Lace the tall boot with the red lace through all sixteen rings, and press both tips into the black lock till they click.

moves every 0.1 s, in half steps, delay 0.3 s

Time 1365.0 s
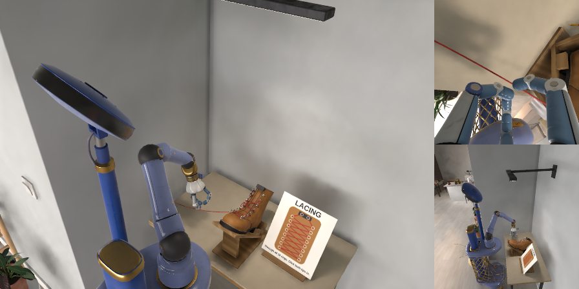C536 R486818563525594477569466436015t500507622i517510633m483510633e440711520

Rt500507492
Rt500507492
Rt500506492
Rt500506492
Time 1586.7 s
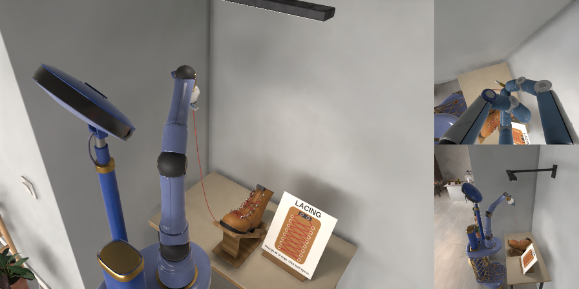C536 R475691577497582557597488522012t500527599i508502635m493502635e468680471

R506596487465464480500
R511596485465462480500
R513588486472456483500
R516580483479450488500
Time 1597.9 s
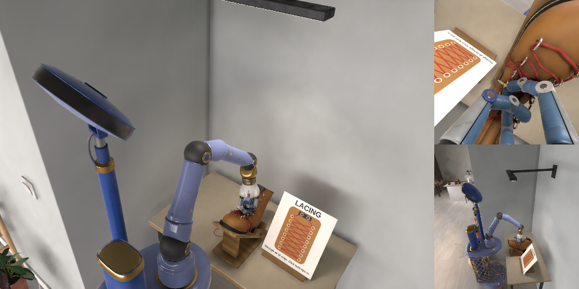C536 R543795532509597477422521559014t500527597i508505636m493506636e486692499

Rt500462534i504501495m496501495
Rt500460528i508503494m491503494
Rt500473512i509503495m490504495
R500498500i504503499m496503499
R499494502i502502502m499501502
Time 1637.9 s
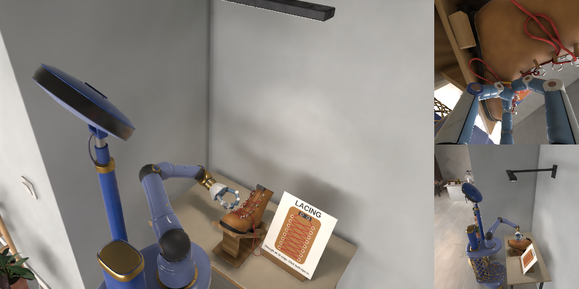C536 R526803546569528433522404483014t500509621i515509633m485509633e435748535

R500502500499500497500t500507492
R500516500499500487500t500507492
R501532503499500473500t500506492
R500546504498500462500t500506491
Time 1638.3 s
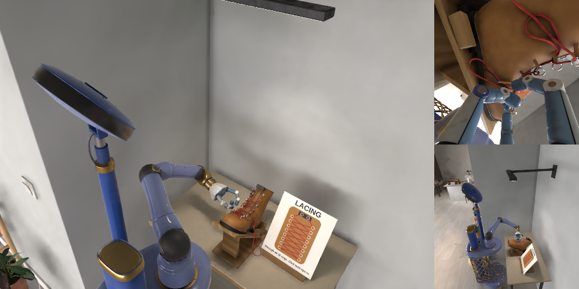C536 R526804546569526433520404483020t500519612i515509633m485509633e435748536

R500548504499498458500t500506491
R505538498500498467500
R510522492500500480500t500502496
R515510487500500491500t500501499
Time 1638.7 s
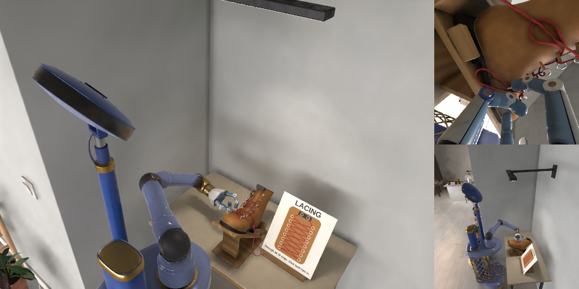C536 R526812547574508433497401484024t500525603i515509633m485509633e433766536

R514504489
R508500493t500500502
Rt500500501
Rt500499499
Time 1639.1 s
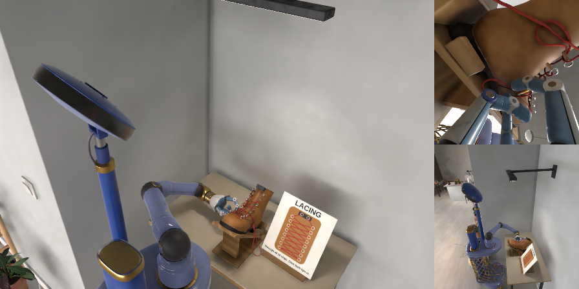C536 R528815545574501433487402484026t500528599i515509633m485509633e434773536

Rt500499499
Rt500499499
R501500498t500500498
hold
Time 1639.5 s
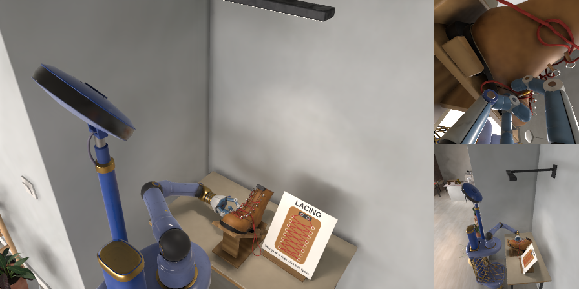C536 R529815545574501433487402484025t500527599i515509633m485509633e434773536

R503500497t500500499
Rt500500501
R503500497t500501502
Rt500501502
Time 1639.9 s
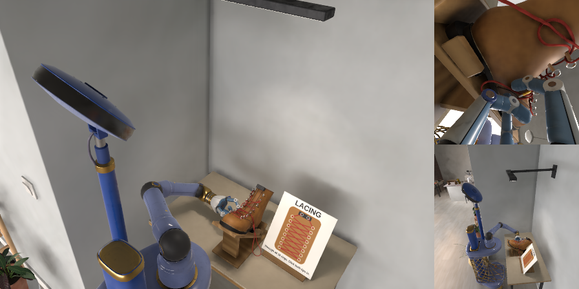C536 R529815545574501433488402484025t500527597i515509633m485509633e434773536

R503500497
Rt500499499
R500500500t500499499
Rt500499499
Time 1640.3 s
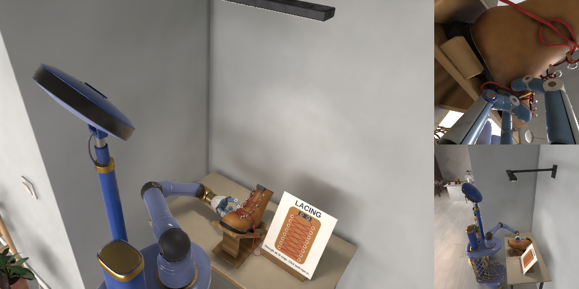C536 R529815544574501433487402484026t500528600i515509633m485509633e434773536

Rt500500499
hold
hold
Rt500500501
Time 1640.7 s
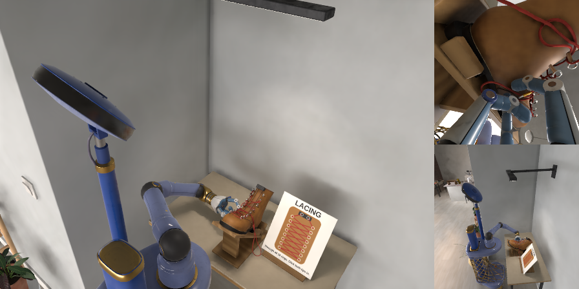C536 R529815544574501433487402484025t500527598i515509633m485509633e434773536

hold
R501498498t500501502
hold
R503500497t500500499
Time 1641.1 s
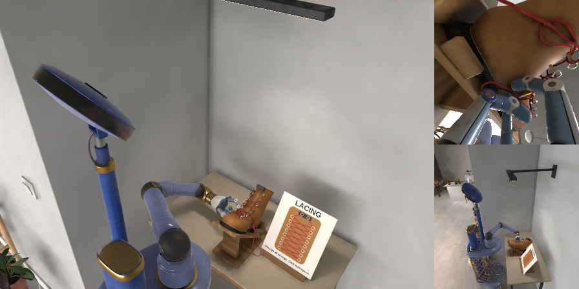C536 R529815544574501433487402484025t500527599i515509633m485509633e434773536

Rt500499499
hold
Rt500499499
Rt500500499
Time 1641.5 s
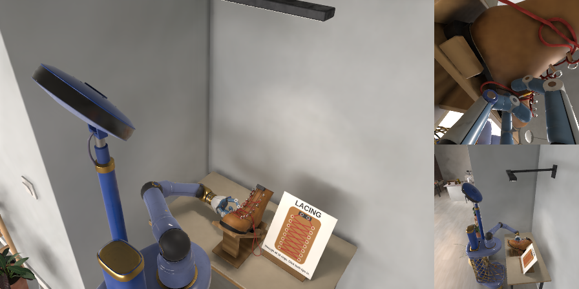C536 R529815544574501433487402484025t500527599i515509633m485509632e434773536

hold
R503500499500504500500t500501501
R503500499499506502500
R503500499501508503500t500501502
R502498496502508501500t500500501
Rt500499499
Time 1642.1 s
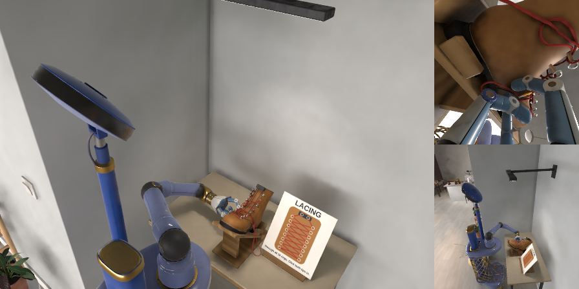C536 R530815544573501431487402485025t500527598i515509633m485509632e435773537

Rt500499499
Rt500499499
R503500499t500500499
hold
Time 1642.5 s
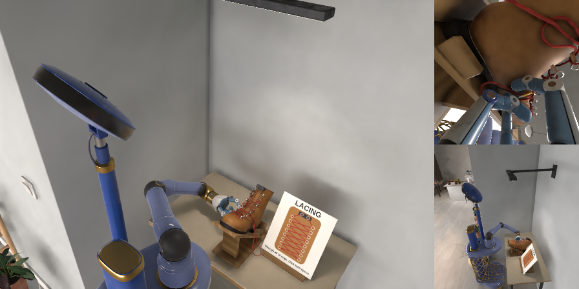C536 R530815544570502429487402485025t500527598i515508633m486509632e437772538

hold
Rt500500501
hold
Rt500501502
hold
Rt500500498
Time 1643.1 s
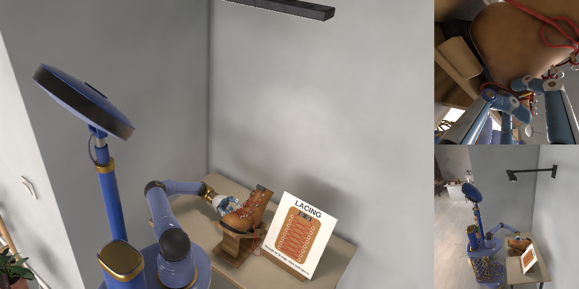C536 R530815544570502429487402485025t500527598i515509633m485509632e437773538

Rt500499499
Ri497498501m503498501
Rt500499500
hold
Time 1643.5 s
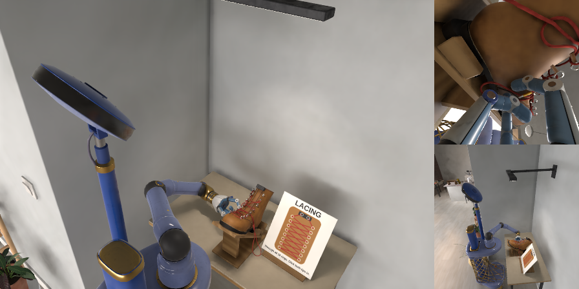C536 R530815544570502429487402485025t500527598i515509633m485509632e437773538

hold
Rt500501501i501500502m500500502
hold
Rt500501502i502501502m499500502
hold
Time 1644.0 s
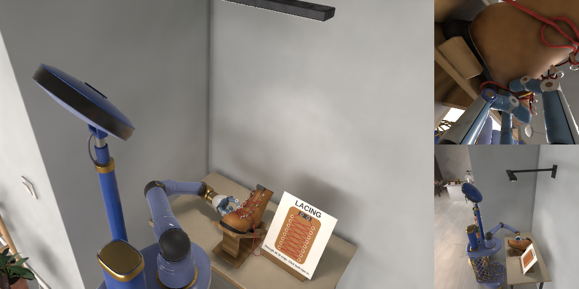C536 R529815544570502429487402485020t500527599i512507634m488507633e437773538

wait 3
R502500496
hold
hold
Ri496498501m503498501
R503500497
hold
Ri499500501
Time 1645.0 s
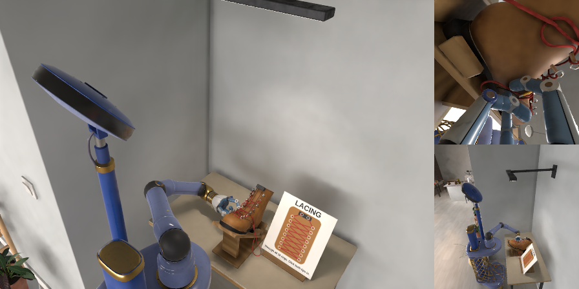C536 R529815544570502429487402485021t500528600i513507634m489507634e437773538

Rt500499499i502501502m499501502
Ri503501502m498501502
Rm497501502
hold
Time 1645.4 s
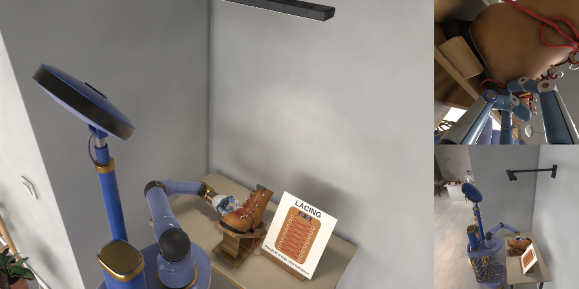C536 R529815544570502429487402485016t500528600i509505634m492505634e437773538

hold
hold
R503500497
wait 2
Rt500501501i496498501m504498500
Rt500500498i496498500m505497498
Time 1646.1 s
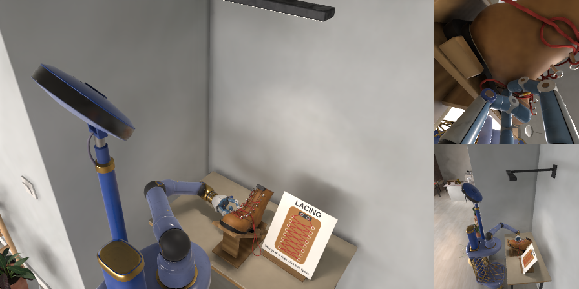C536 R529815544570502429487402485015t500527599i509505634m491505634e437773538

hold
Rm503499499
hold
hold
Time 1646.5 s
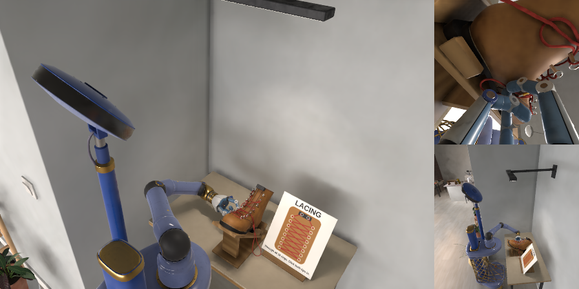C536 R529815545570502429487402485012t500527598i507504634m494503634e437773538

Rt500500501
Rt500501501m503499499
Rt500501502m503498499
Rt500501502
Rt500501502
hold
Rt500499499m503498500
R501500498
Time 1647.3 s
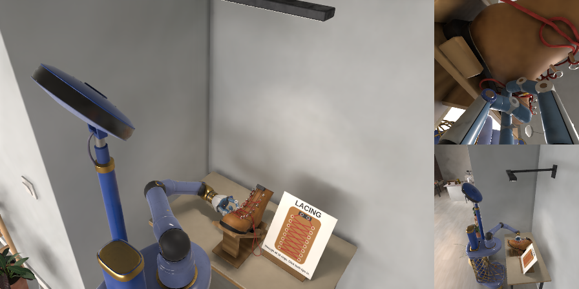C536 R529815544570502429487402485012t500528600i508504634m494503634e437773538

R497500501
R495500506t500500498
R491500509t500500499m503498499
R488500512i497500499
